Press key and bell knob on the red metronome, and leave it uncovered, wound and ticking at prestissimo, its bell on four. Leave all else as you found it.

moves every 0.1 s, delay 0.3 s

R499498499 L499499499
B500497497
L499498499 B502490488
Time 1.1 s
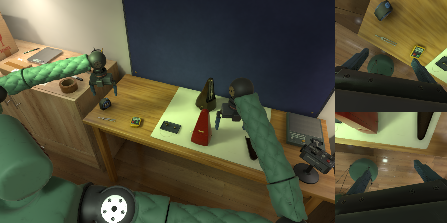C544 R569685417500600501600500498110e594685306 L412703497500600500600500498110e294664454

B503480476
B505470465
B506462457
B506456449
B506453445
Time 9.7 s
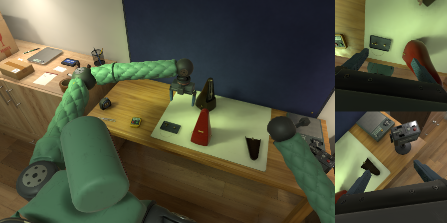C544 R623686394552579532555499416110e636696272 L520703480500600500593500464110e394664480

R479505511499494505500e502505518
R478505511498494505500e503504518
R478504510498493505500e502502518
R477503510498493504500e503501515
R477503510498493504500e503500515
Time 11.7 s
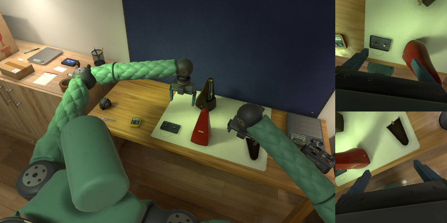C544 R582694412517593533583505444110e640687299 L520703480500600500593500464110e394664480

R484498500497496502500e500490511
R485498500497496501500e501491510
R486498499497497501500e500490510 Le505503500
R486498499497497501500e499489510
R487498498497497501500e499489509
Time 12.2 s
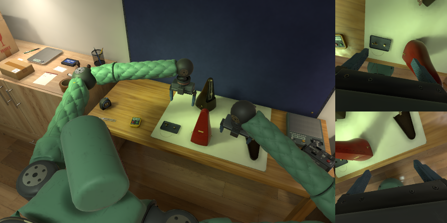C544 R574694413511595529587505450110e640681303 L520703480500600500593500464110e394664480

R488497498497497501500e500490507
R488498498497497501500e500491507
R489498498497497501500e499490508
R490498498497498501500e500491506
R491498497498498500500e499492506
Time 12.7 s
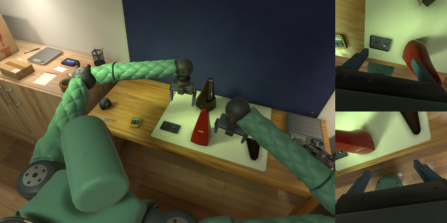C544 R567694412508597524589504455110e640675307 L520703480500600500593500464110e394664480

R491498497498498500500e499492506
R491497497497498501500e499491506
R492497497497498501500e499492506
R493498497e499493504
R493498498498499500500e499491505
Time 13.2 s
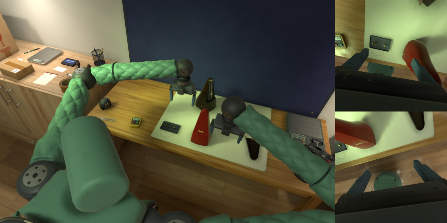C544 R563694411506598520591503459110e640669309 L520703480500600500593500464110e394664480

R493498497498499500500e499493505
R494497497498499500500e499494505
R495498497498499500500e499494504
R495498497498499500500e499494504
R495498497498499500500e499496505
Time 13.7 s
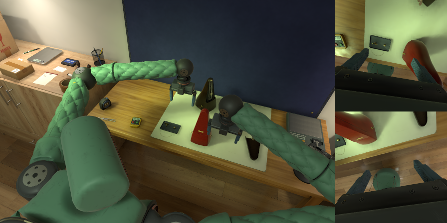C544 R560693410505599515592502461110e639664311 L520703480500600500593500464110e394664480

R495497498e499494504
R496498498499499500500e499495503
R496498497499499500500e499497503
Re499498503
R497498498499500500500
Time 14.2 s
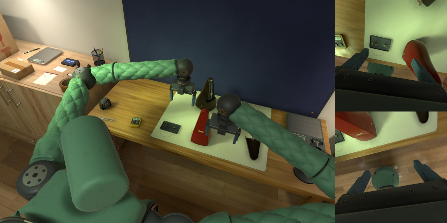C544 R558693409504599512593501462110e639660311 L520702480500600500593500464110e394664480

R497498498499500500500e499496503
R497498498499500500500e499496503
R497498498499500500500e499498504
Re499499504
R498498499
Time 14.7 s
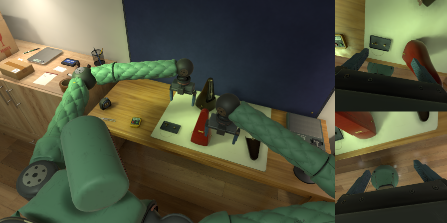C544 R557693408504599511593500463110e638658311 L520703480500600500593500464110e394664480

R498498499
hold
hold
hold
hold
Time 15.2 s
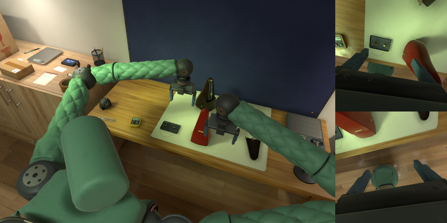C544 R556693408504599510593500463110e638656311 L520703480500600500593500464110e394664480

hold
R498497499
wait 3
R488504507501499500460 L496500503500509499460
R477511517503499499460 L492501506500520498460
R464519529505500498460e493495548 L487504511499531497460
R456523535506500497460e489494559 L485505514499538496460
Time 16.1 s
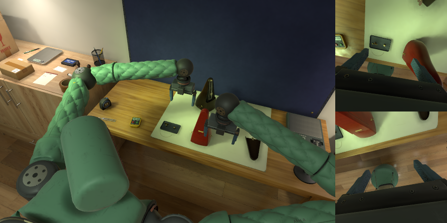C544 R556692408504599510593500463110e638656311 L520703480500600500593500464110e394664480

R452526539507500497460e485496566 L485506515500542496463
R455525539508500497462e482501565 L485505514501542495500
R458524541509499497500e480504563 L486504512502542495500
R461525545509499497500e477507563 L485504513502541495500
R464526549510500496500e474509562 L486504513502539495500
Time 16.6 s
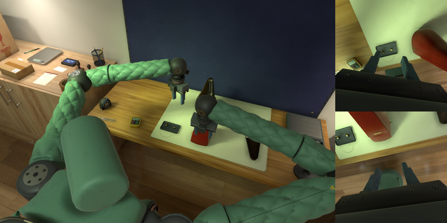C544 R539703423507598518593500464042e633653336 L514705486505600498560496420045e387669481

R466525550511500496500e474512557 L487504512503536496500
R468524549511499496500e472511553 L489503510503531496500
R471521545510499497500 L491502508502525497500
R477517537509500497500 L493501505502517498500
R482514530508500497500 L496500502502512498500
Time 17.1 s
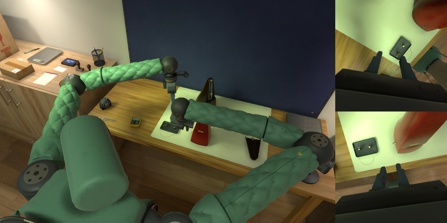C544 R519717446513594533593499464026e621655367 L507708493511599496493496400045e378675480

R488508521506500498500 L498499500501506499500
R492505513
R496502506502500500500
R499499502
hold
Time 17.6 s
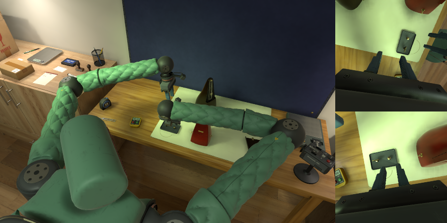C544 R508726465518587545594499465026e610659385 L504709496513599495464500407045e374677480

R500498499
hold
hold
R501499499 L501498498
R502499499 L501497498
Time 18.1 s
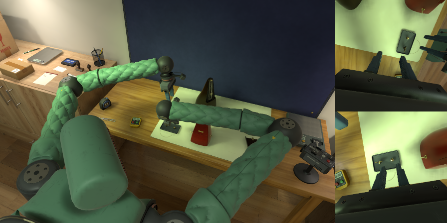C544 R507726467518587547594500465026e609660387 L504709496513599495464500407045e374677480

L501497498
hold
hold
hold
R501507503
R502517507e496510506
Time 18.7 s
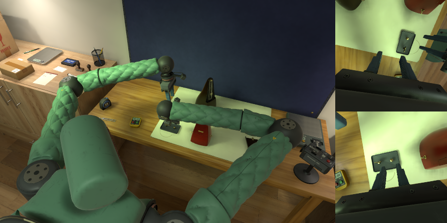C544 R507727467518587547594500465026e609660386 L505709496513599495464500407045e375677480

R504528511
R505532514500501500500
R505533514
R504526512
R503516508e495511506
R502509504
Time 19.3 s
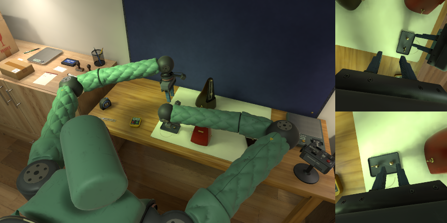C544 R509737471518587546593500464026e608666388 L505709496513599495464500407045e375677480

R501502501501501499500
hold
R499499500500500500500
R500499500
hold
